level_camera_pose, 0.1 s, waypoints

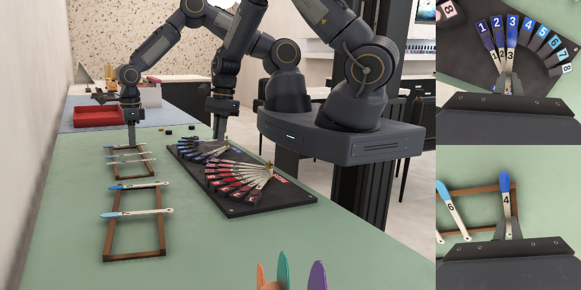R -287 304 1097, 0 100 0, -31 0 95, 12. L 5 265 1026, -10 99 -9, -66 0 75, 12. Base. Camera 330, 0 27 96, 100 -1 0
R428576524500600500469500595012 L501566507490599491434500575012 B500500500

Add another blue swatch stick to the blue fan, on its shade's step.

R428576524500600500468501595000 L501568507494600494434500575000 B500501500
